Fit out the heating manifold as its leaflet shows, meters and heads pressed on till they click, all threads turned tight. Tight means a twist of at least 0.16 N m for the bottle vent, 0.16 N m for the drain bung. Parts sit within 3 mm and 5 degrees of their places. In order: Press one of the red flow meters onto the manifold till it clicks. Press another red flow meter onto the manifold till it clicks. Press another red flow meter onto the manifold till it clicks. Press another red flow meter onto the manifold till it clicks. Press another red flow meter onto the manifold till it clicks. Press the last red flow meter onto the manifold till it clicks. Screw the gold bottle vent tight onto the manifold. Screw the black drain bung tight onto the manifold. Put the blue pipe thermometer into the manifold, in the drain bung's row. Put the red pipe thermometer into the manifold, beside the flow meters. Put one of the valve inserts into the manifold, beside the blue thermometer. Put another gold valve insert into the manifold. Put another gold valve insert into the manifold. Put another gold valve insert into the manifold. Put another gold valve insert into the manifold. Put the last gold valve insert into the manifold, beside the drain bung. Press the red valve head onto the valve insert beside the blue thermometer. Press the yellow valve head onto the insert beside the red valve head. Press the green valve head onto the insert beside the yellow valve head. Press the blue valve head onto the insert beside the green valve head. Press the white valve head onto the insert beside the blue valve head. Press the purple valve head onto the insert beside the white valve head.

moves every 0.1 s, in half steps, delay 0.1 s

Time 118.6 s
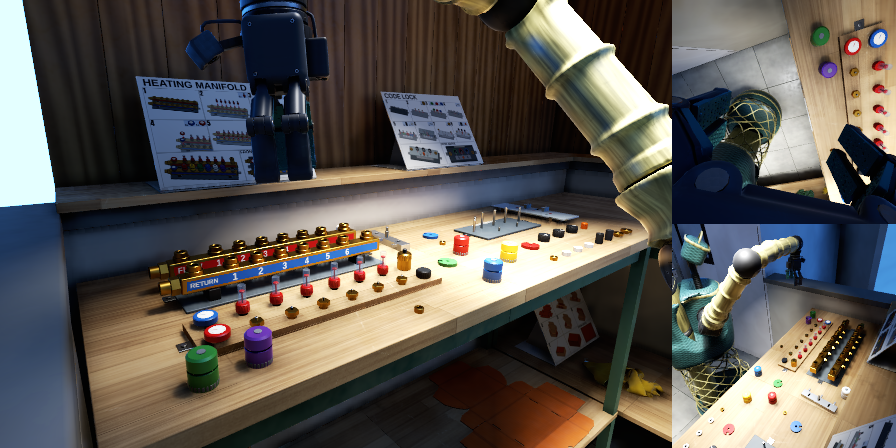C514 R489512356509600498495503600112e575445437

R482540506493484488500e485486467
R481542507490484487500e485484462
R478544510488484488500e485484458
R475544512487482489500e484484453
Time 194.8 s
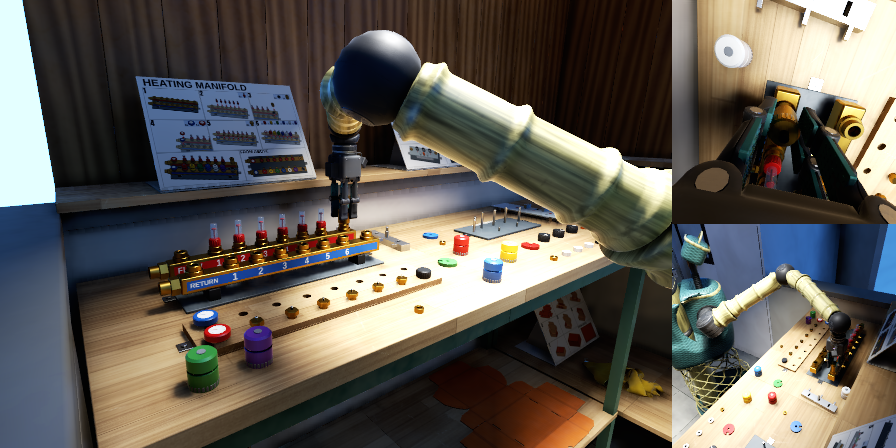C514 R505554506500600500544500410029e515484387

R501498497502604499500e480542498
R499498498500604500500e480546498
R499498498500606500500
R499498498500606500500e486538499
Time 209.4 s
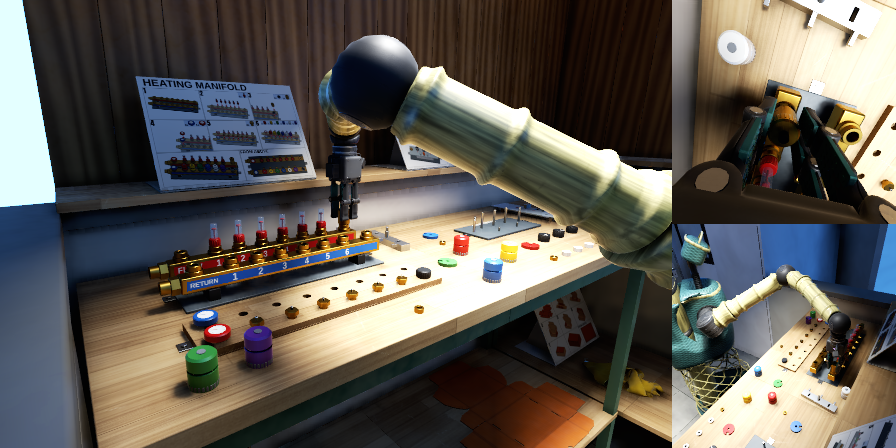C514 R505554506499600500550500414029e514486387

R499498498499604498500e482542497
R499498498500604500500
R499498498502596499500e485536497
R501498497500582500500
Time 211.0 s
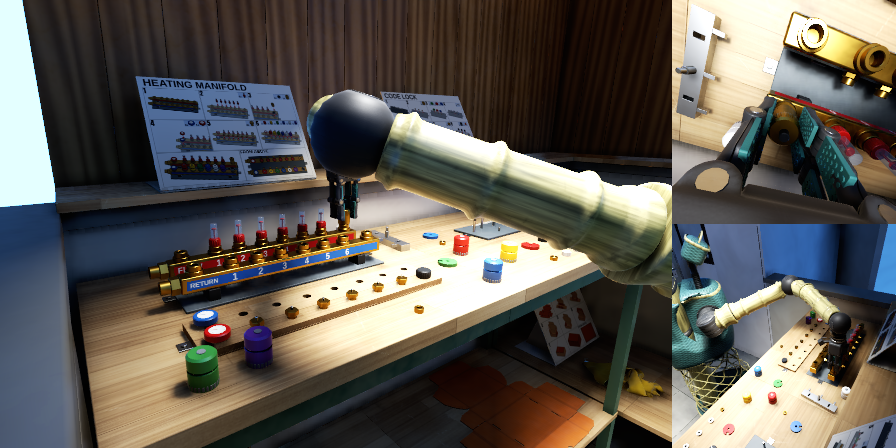C514 R505554506500600500421500439034e507502386

hold
R502498499500478500500
R502498499500436500500e507478500
R502498499500406500500e511472498
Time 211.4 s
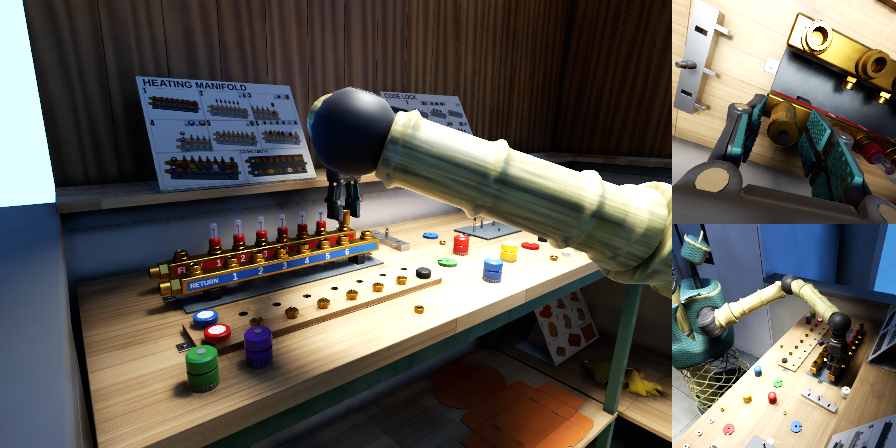C514 R505554506500600500429500429049e508501386

R500498500500396500500
R499498498500392500500e514462501
R499496498500392500500
R501498497500392500500e517462502
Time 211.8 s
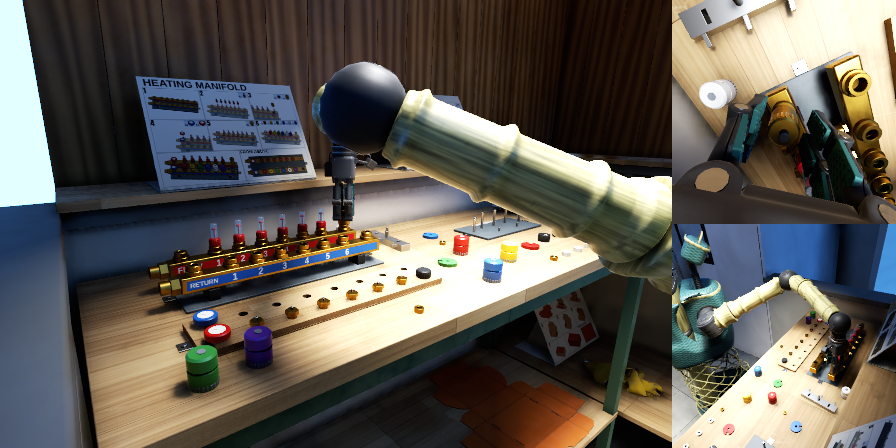C514 R505554506500600500500500400049e511494386

R502498499500392500500
R502500499500394500500e519460505
R500498500500392500500
R499498498500392500500e523458508
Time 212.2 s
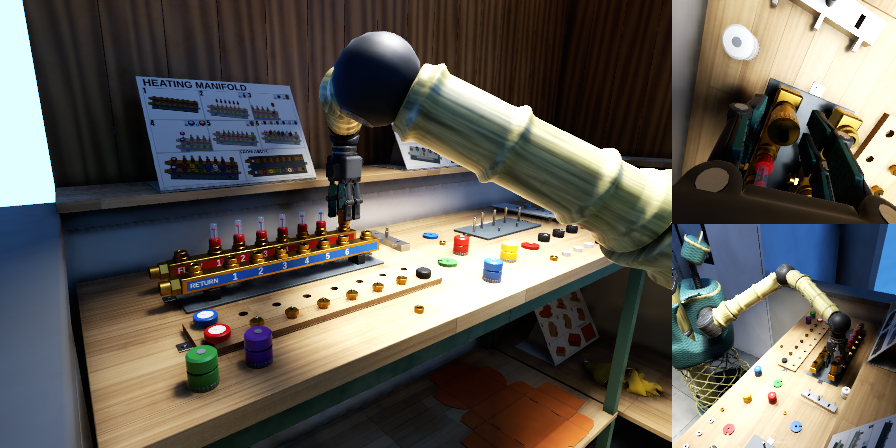C514 R505554506500600500573500431049e515485387

R502498499500392500500
R502500499500394500500e529456511
R502498499500394500500
R499498498500392500500e533454513
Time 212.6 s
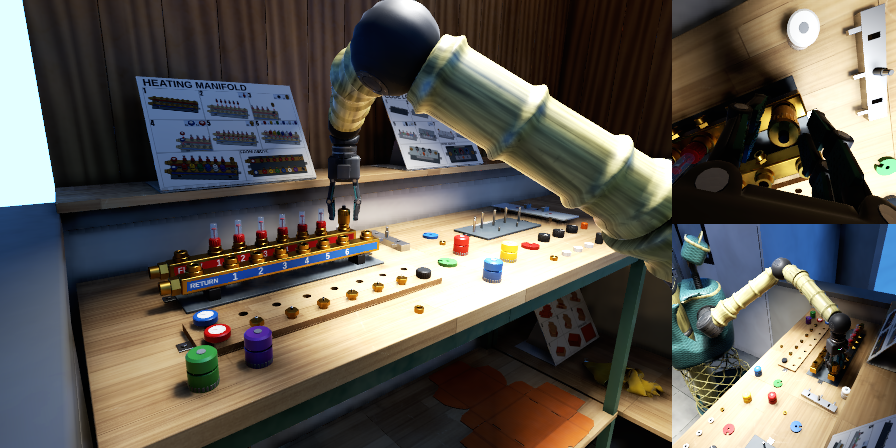C514 R505554506500600500600500505049e521475389

R499496498500392500500
R500498500500392500500e539452519
R502498499500392500500
R501498497500392500500e546452524
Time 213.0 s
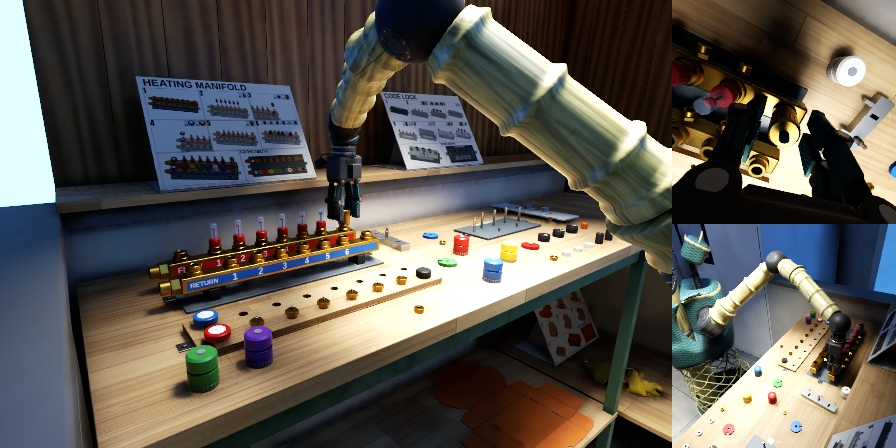C514 R505554506500600500564500577049e529464393

R501498497500394500500
R499484498500410500500e545458522
R502458499500444500500e535466508
R502432496500468500500e531466494
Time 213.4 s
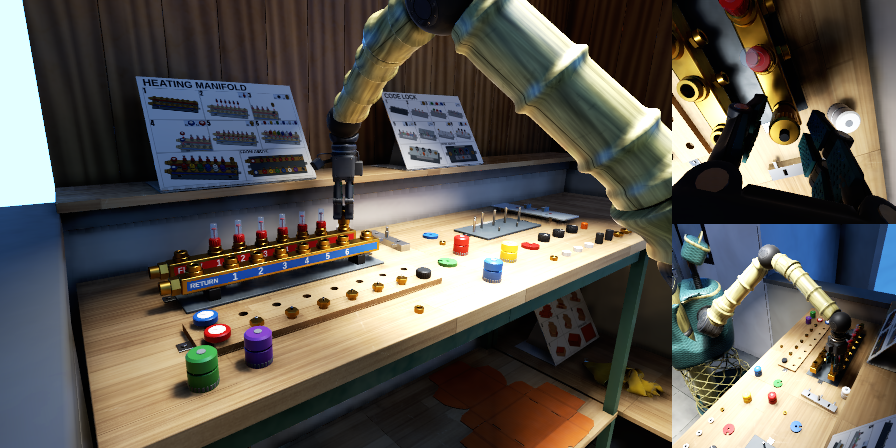C514 R505552506500600500499500600049e539454399

R504412491500470500500e539460487
R513408483500466500500e547454482
R523412473500464500500e552450474
R533430458500464500500e554448462
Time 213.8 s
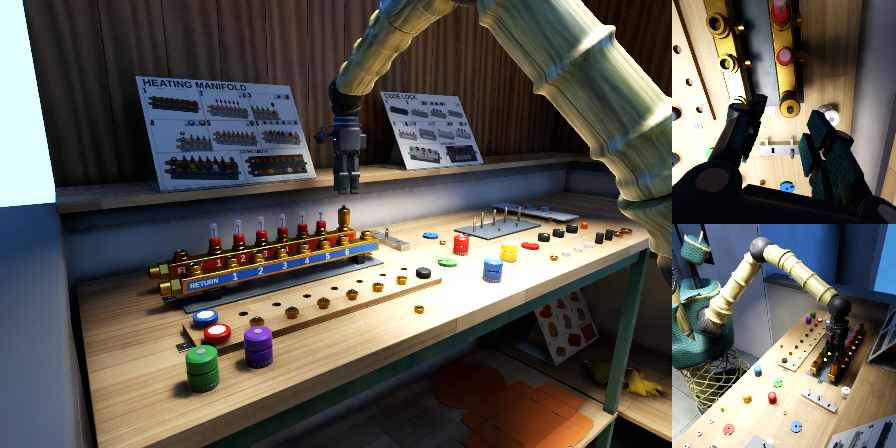C514 R507534504500600500475500597049e547445396

R545460439500462500500e556450449
R554492429499462498500e555454447
R555516428499464498500e553458453
R555536431499464498503e550462459
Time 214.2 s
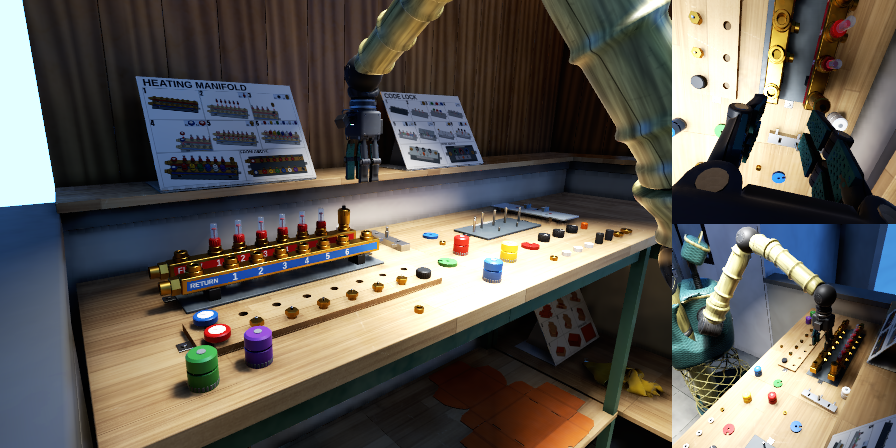C514 R517528491500600501449499586049e560434387

R553546432498462501500e550468466
R552550435500462500500e549472474
R551552436499464498500e549476481
R549554437499464498503e546476487
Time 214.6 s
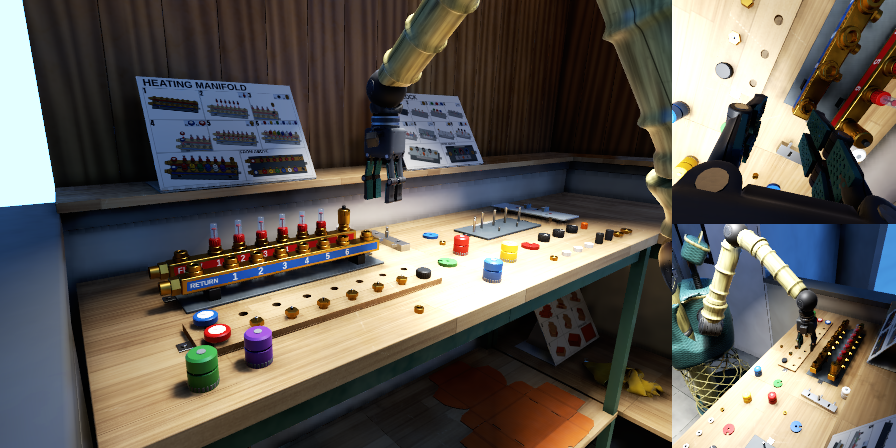C514 R529538477499600501427499568051e571427379

R545556439499464498500e546478492
R546556441500462500500e542482496
R546558441498462501500e519492484
R546560443499464498500e512494488
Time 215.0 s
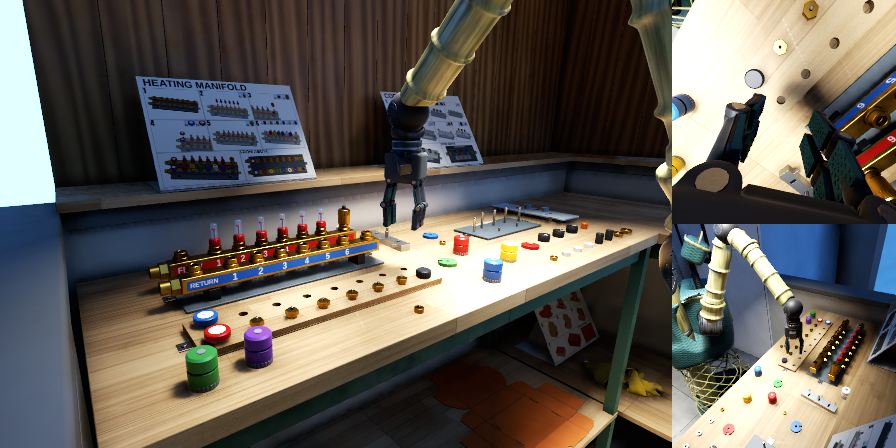C514 R541552462499600500409499542052e582422376

R540564446499464498500e521492509
R533562458500470500500e523492524
R523554475500482500500e508498530
R511538487500492500500e497504527
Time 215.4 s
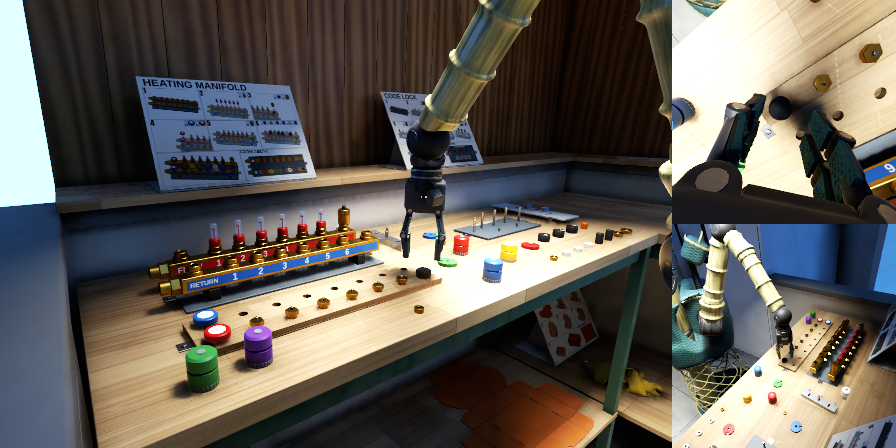C514 R548564454500600501403500522052e585421378

R501518495e496504514
Re499502503
R502498499
hold
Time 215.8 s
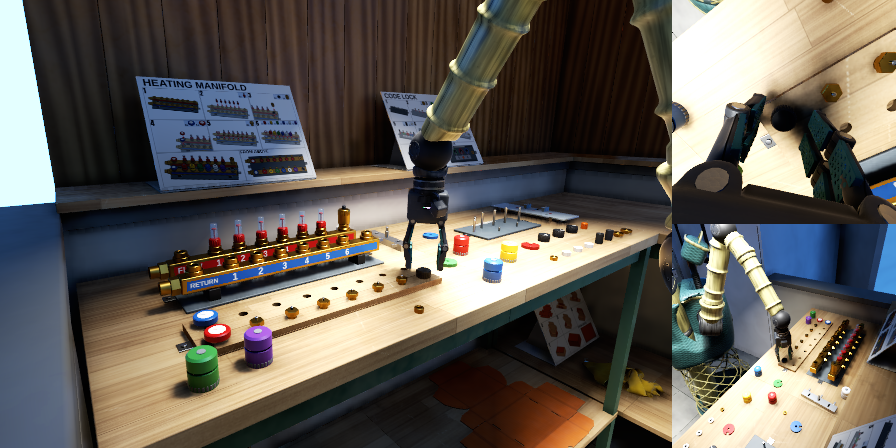C514 R548568453500600500402500520052e585421381

hold
hold
R500500500
hold
hold
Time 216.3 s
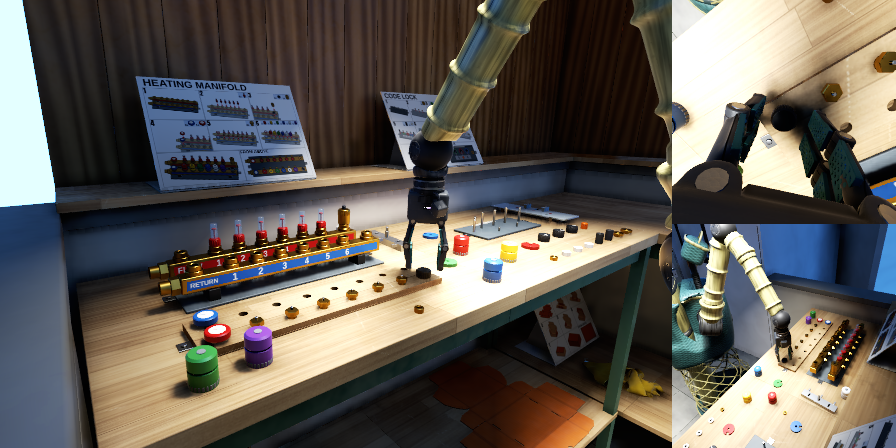C514 R548568453500600500402500520052e585421381

hold
R501508502
R501518502500498500500
R501524502
R500520500500500500493
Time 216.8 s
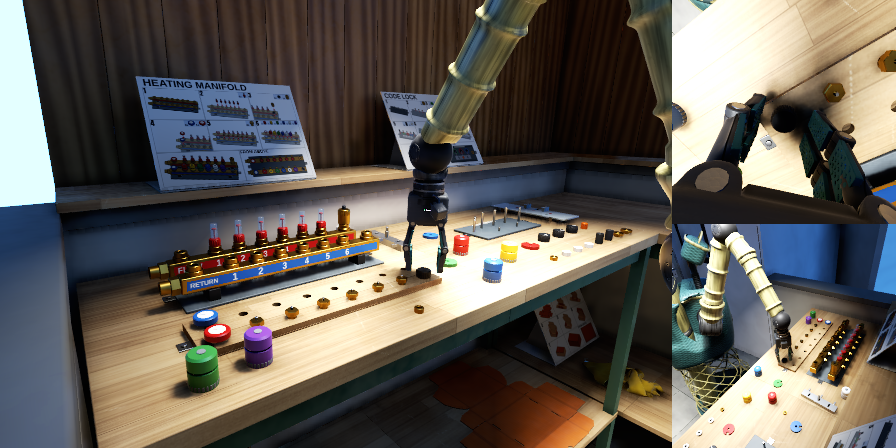C514 R548570454500600500402500520052e584422384

R499512498
R499508498
hold
hold
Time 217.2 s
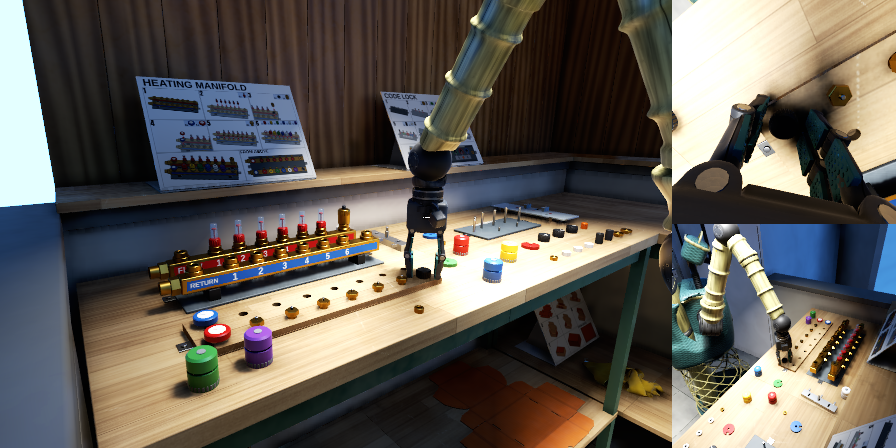C514 R548573454500600500402500520045e583422386

R500498500500500500460
R502498499500500500460
R500500500500500500466
hold
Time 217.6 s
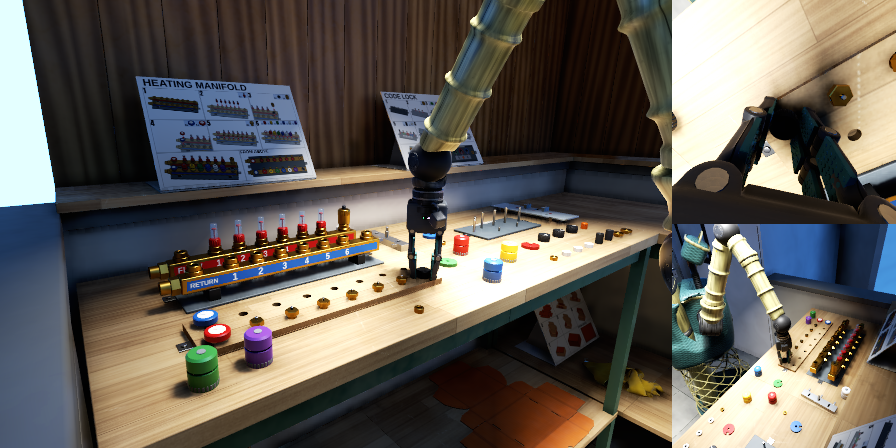C514 R548574454500600500402500520029e583422387

R499498498
R501482497e503496482
R497464502e507494473
R479452524e502498483
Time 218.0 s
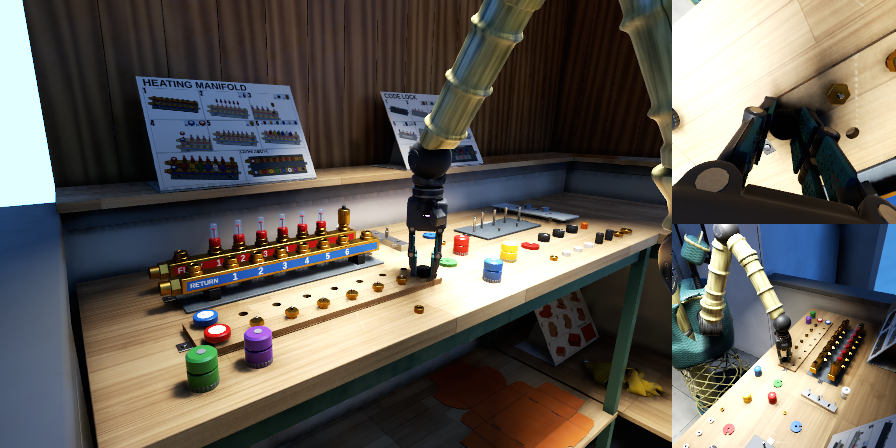C514 R548571454500600500402500520029e583422385

R459450549e488506500
R445454564e478512518
R437458571e472514528
R437460574e469518534
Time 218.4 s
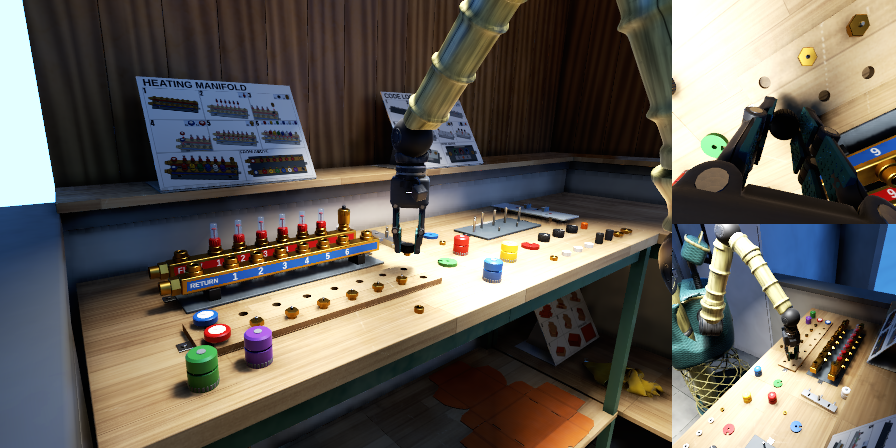C514 R539561464500600500402500520029e581423384

R437462574e469520539
R438468573e467522542
R443476568e467524542
R454492552e471522538
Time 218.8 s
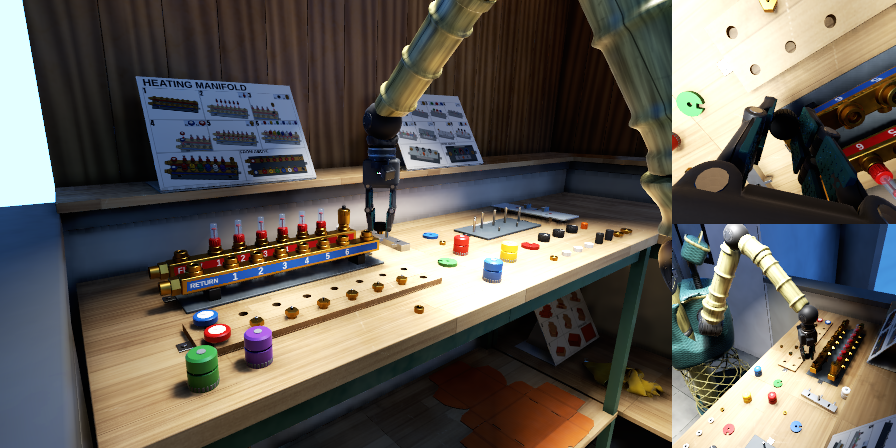C514 R525553480501600500402501520029e574427392

R467504535e480518530
R484504516e490510515
R496500505
hold
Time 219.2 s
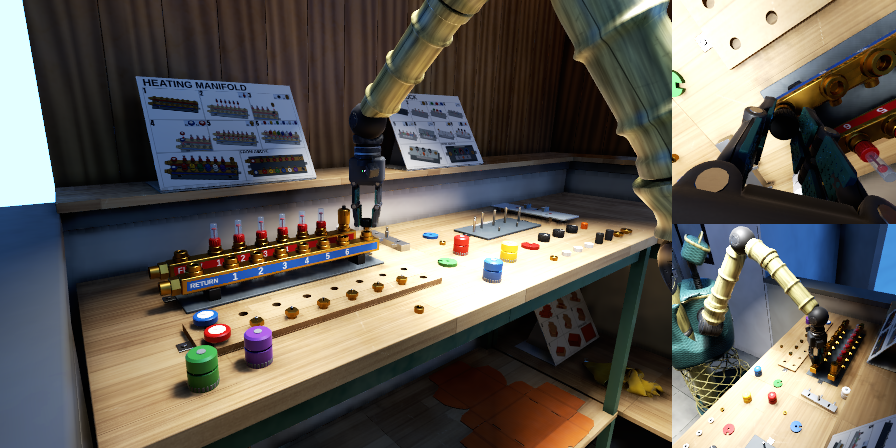C514 R519553487500600500402500520029e569431399

hold
R502504499
R502506499
R501508497
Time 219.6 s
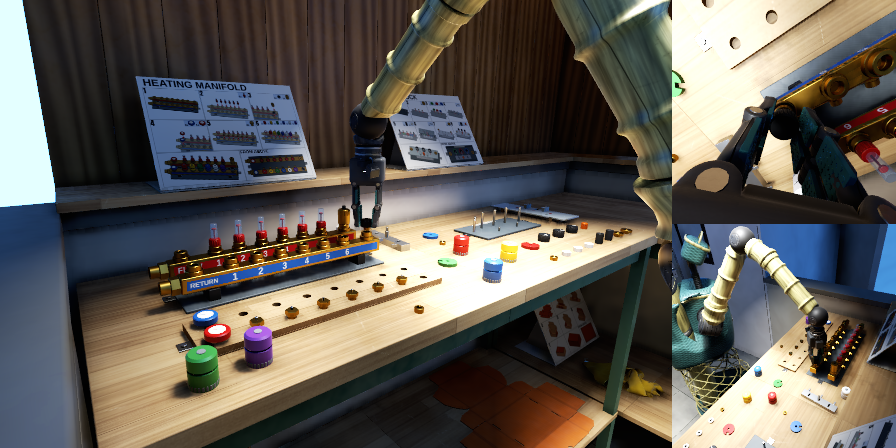C514 R519554487500600500402500520029e569431399

R499508498
R500508500
hold
R501502497
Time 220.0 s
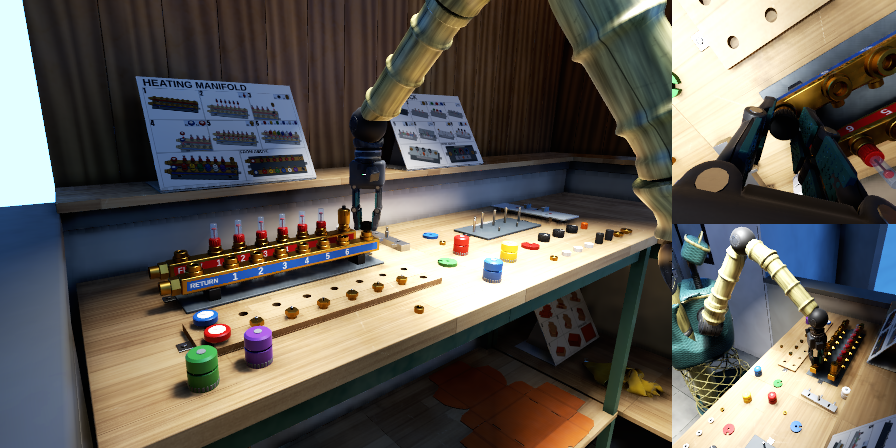C514 R519556487500600500402500520029e569432400

hold
hold
R501502497500544500500e466512473
R501502497500588500500
R501502497502606499500e422536441
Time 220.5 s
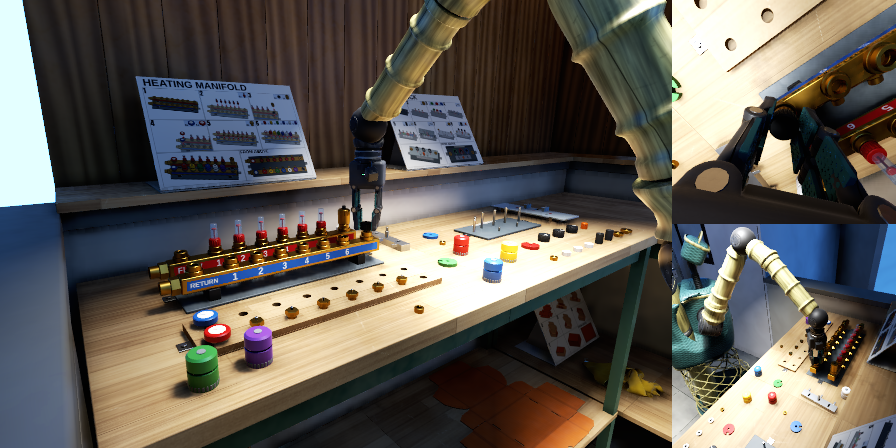C514 R519556487500600500405500532029e566433398

R501502497502608499500e418544439
R501502497502606499500e421550444
R502502499501606497500
R502502499501608497500e426556453
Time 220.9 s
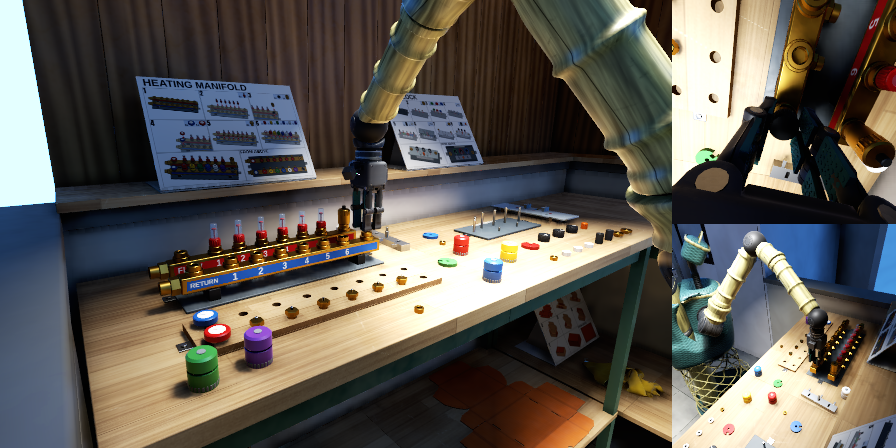C514 R519556487499600500456500590029e551441386

R503502498502608499500e427560454
R502502499501608497500
R502502499501608497500e439564466
R502500499501608497500e440566468
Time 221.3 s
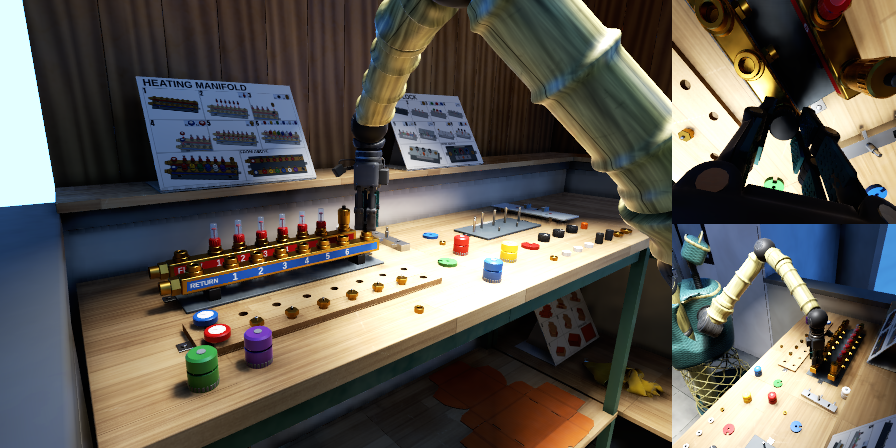C514 R519556487499600500533500594029e537452377

R502500499501608497500e444564472
R502500499502606499500e450562478
R502500499502606499500e454564481
R502500499501608497500
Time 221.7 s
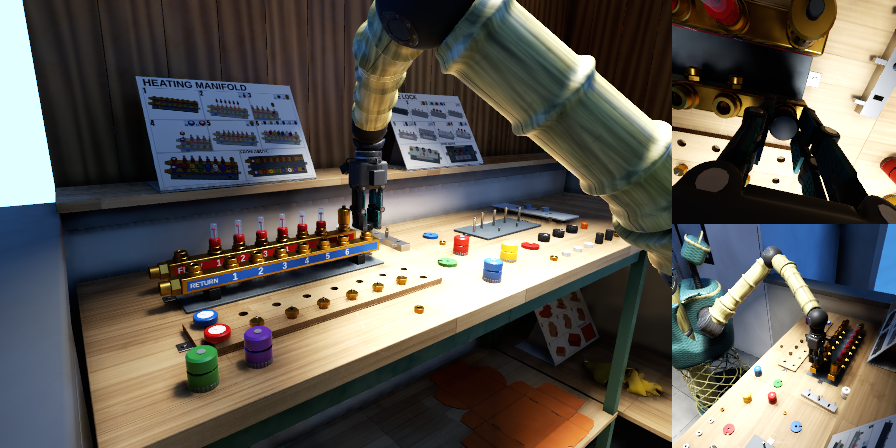C514 R519556487499600500591501542029e526465372

R502500499499608498500e461560485
R502500499500606500500
R502500499502606499500e466558490
R502500499502606499500e467560491
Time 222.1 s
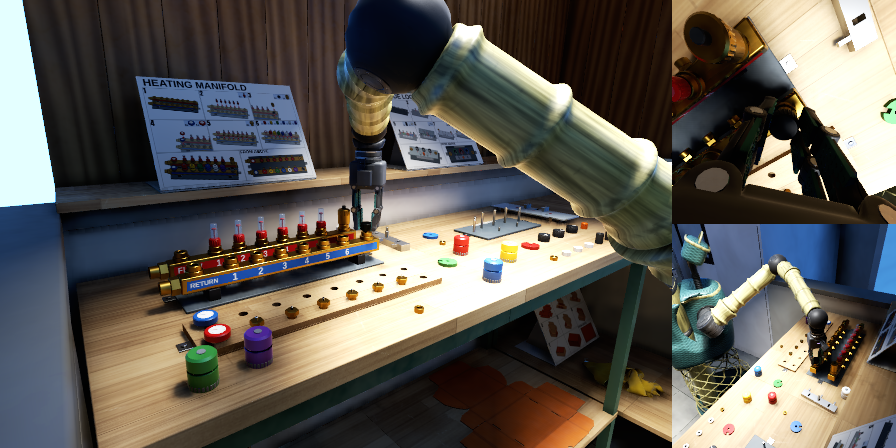C514 R519556487499600500593501464029e518477369

R502500499499608498500e471556494
R502500499499608498500e473554497
R502500499501606497500
R502500499501606497500e479548500
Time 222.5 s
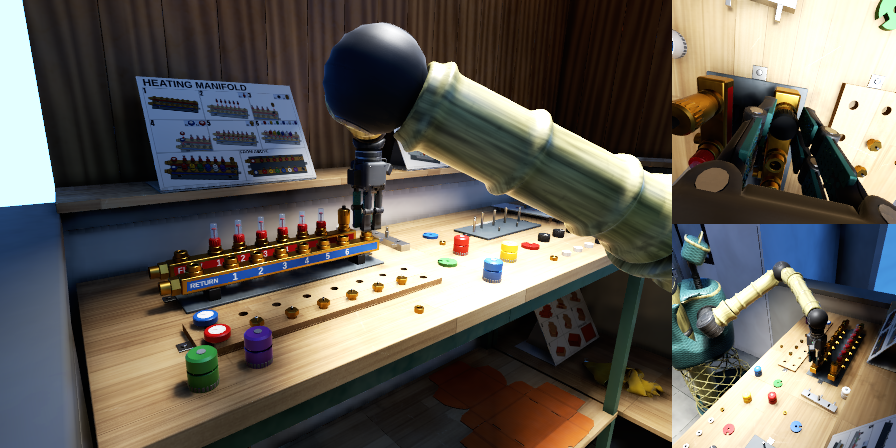C514 R519556487499600500539500408029e512488367

R502500499500608500500e479552500
R502500499500606500500
R502500499500598500500e485542502
R502500499500562500500
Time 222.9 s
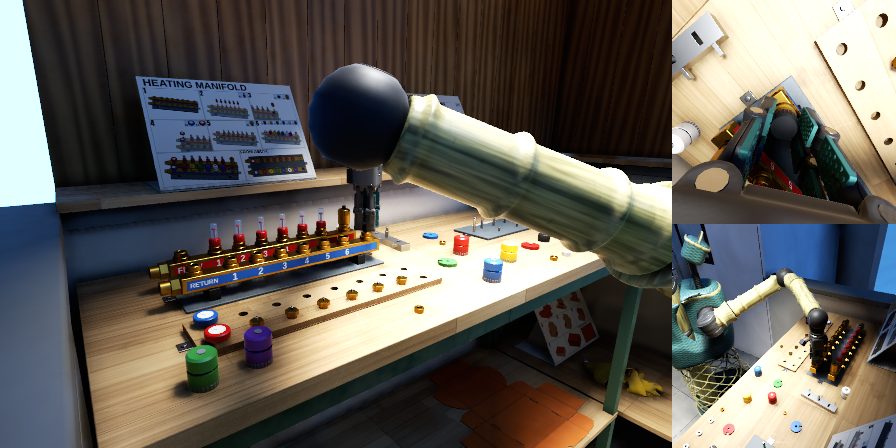C514 R519556487500600500462500408029e508497367

hold
R502500499500504500500
hold
hold
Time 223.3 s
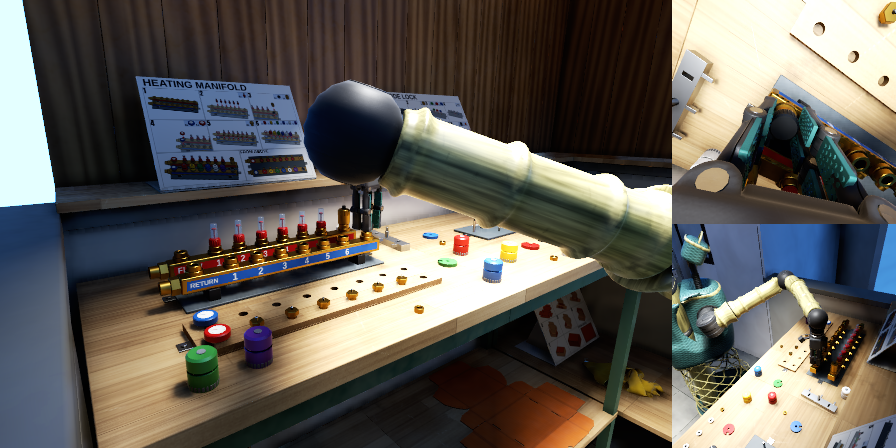C514 R519556487500600500438500422029e507501367

R502500499500500500520
hold
hold
hold
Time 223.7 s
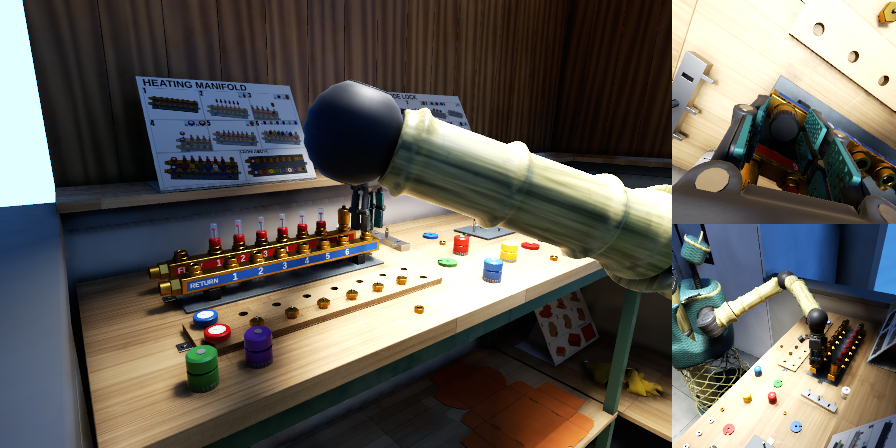C514 R519556487499600500437500422049e507501367

R501498497500492500500
R502498499500454500500e505484497
R500498500500416500500
R500498500500398500500e515460498
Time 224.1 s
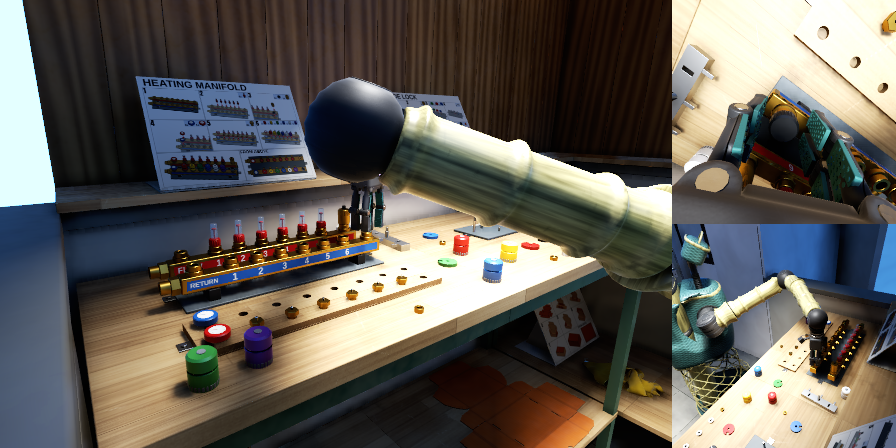C514 R519556487500600500449500414049e507500367

R502498499500394500500
R499500498500394500500e518458499
R499498498500394500500
R500498500502394499500e520456502
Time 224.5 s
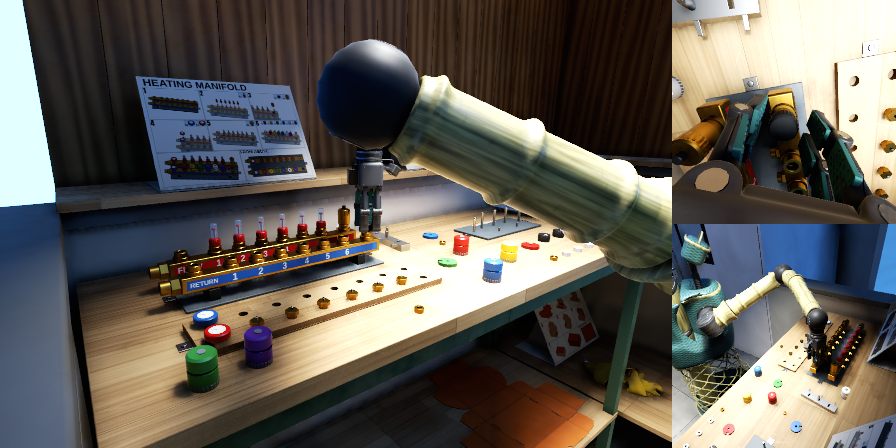C514 R519556487500600500525500403049e511490367

R502498499500394500500e521456504
R501498497500394500500
R500498500500394500500e529448506
R500496500500394500500
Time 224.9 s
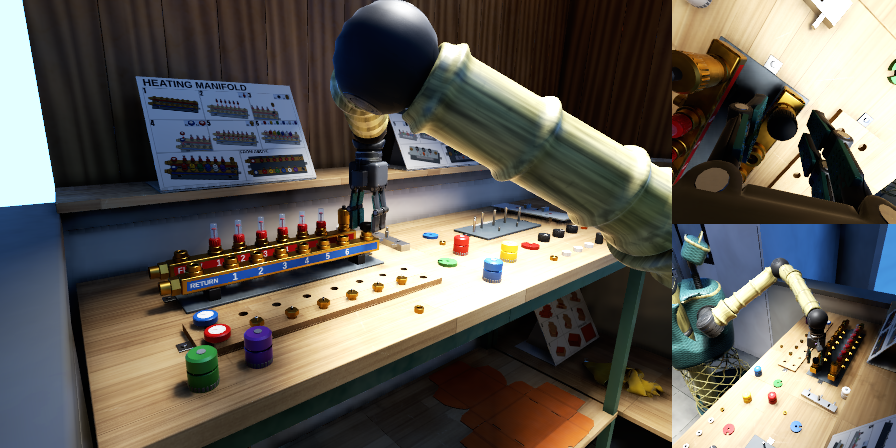C514 R519556487500600500591500459049e518477369

R499500498500394500500e531450510
R499498498500394500500
R501498497500394500500e539446515
R502498499500394500500
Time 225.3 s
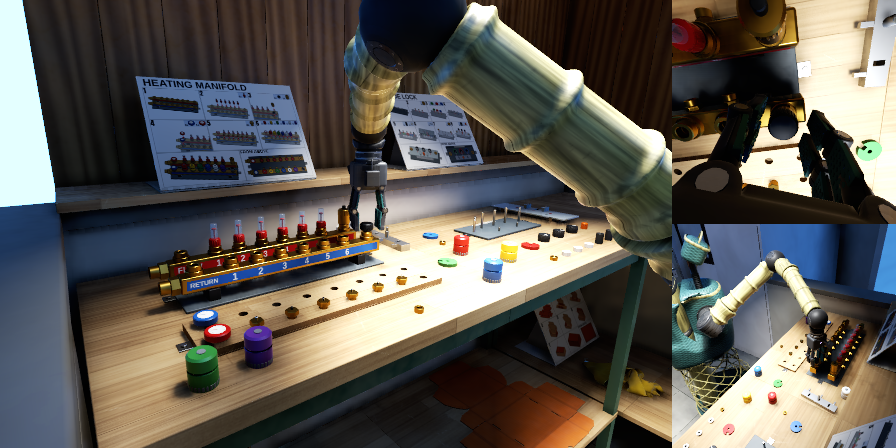C514 R519556487500600500596500528049e524468371

R502498499500396500500e544446520
R500498500500394500500
R500498500500394500500e550446526
R500498500500394500500
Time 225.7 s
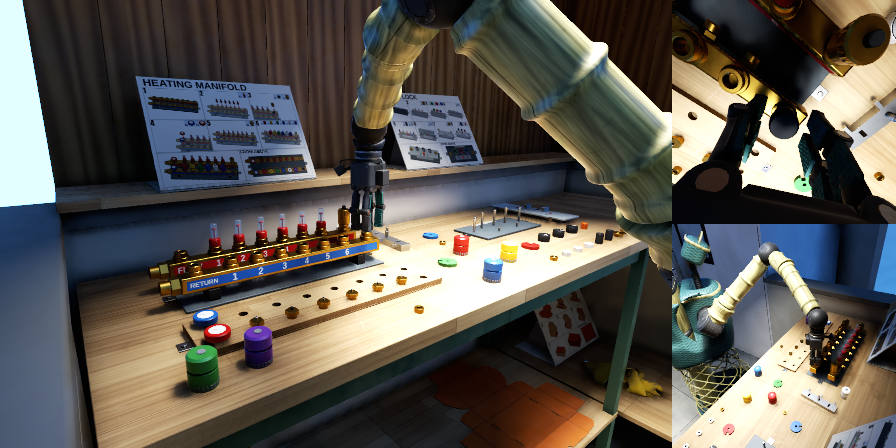C514 R519556487500600500547500588049e534455376

R499498498500396500500e559446533
R501498497500394500500e563448537
R501498497500394500500e566452542
R500498500498394501500e569454548
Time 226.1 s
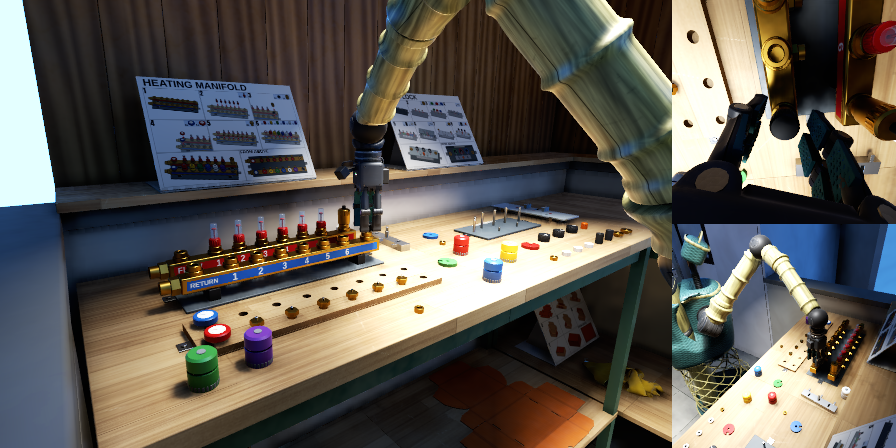C514 R519556487500600500469500595049e546444383

R500498500498402501500
R499498498500438500500
R499498498
hold
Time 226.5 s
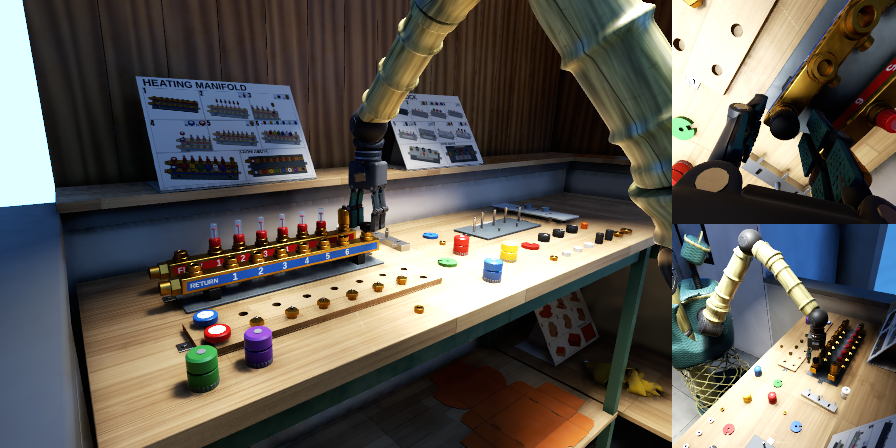C514 R519556487500600500417500556049e559436392

hold
hold
hold
R499500498500500500460
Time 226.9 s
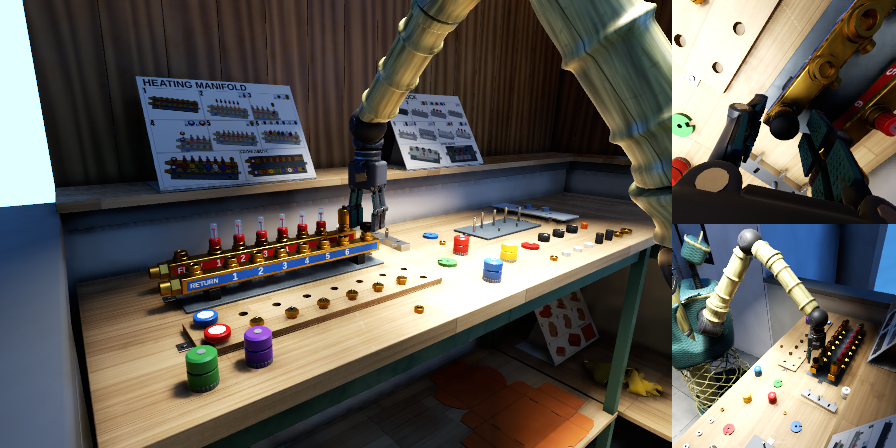C514 R519556487500600500417500555049e559436392

R500500500500500500460
R502500499501500502460
R502498499501500502463
R501498497500500500500
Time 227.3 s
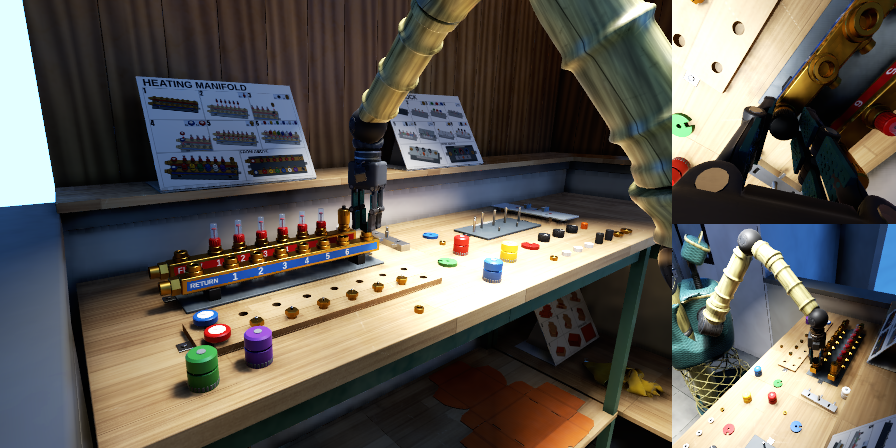C514 R519556487500600500417500555029e560435393

hold
R501498497500524500500e480510486
R502498499500566500500e449528465
R501498497500596500500
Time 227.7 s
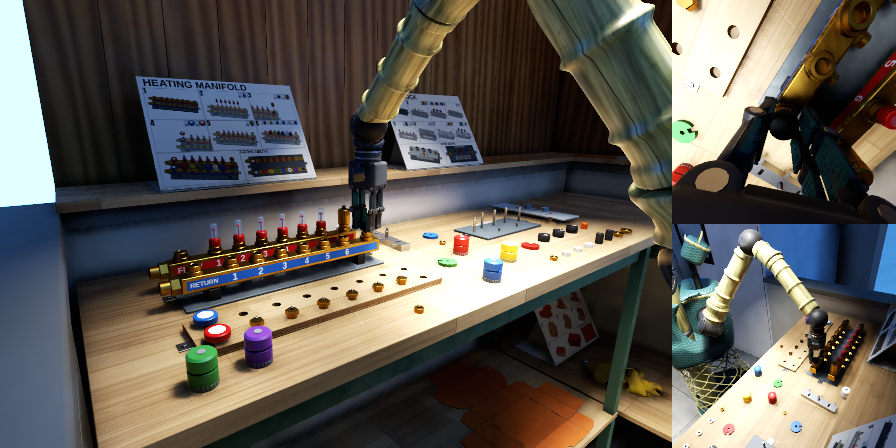C514 R519556487500600500425500566029e558436391

R501498497502606499500e427550450
R502498499502606499500e425556451
R502498499502606499500
R502498499501606497500e436560461
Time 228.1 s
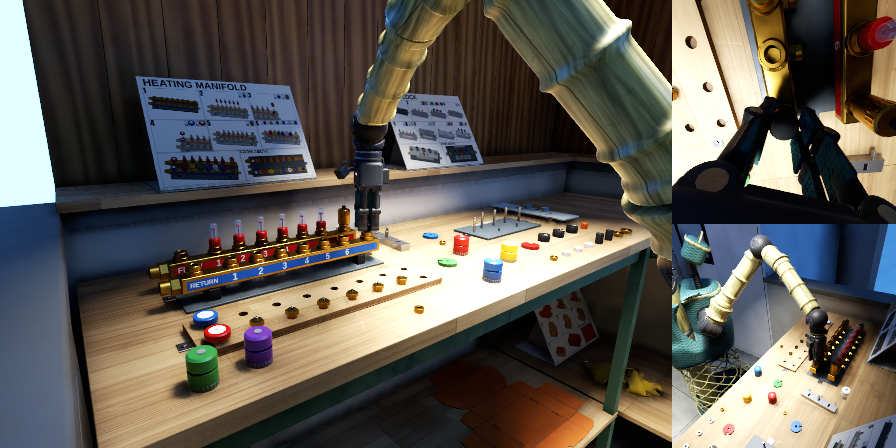C514 R519556487499600500493500600029e544446382

R502498499501606497500e437564463
R502498499502606499500e441562467
R502498499502606499500e444562472
R502498499501606497500
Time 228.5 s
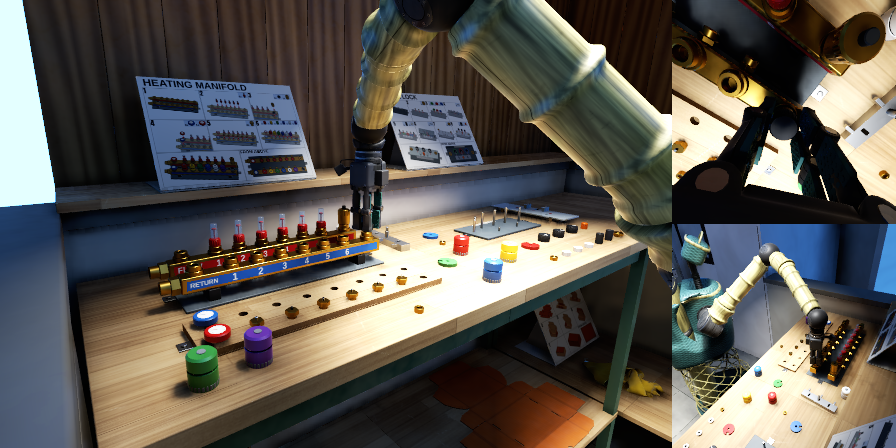C514 R519556487499600500567501574029e532458374

R502498499501606497500e456560480
R502498499502606499500e457562481
R502498499502606499500e460560484
R502498499502606499500e463558489
